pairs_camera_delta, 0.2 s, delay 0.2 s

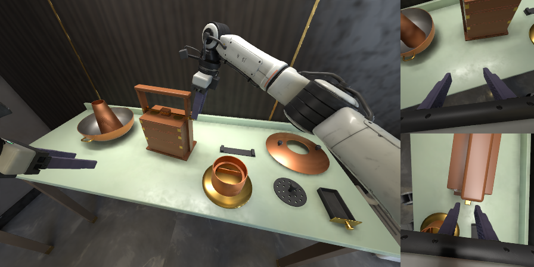R -15 -83 541, -22 70 68, 33 -60 73, 36. L -370 83 412, 19 27 94, 94 21 -25, 80. Base. Head -6 40. Camera 526, 0 -76 -64

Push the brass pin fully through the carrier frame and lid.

R: position x=+42 y=-2 z=-56 rotation rx=+0.3 ry=+0.0 rz=+0.1 grip=+40 | L: position x=+0 y=+0 z=+0 | base forward=+0 left=+0 turn_left=+0.0
